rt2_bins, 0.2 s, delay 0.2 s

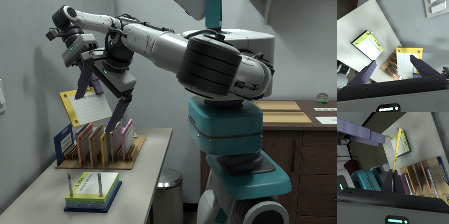R 425 -49 260, -33 41 -85, 60 -61 -52, 5. L 427 97 241, 37 -46 -81, 57 -57 59, 122. Base. Camera 360 1019 505, -14 -95 -29, -99 15 -3

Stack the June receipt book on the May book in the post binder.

0 123 141 130 134 137 118 255 131 117 127 121 117 118 12 128 128 128
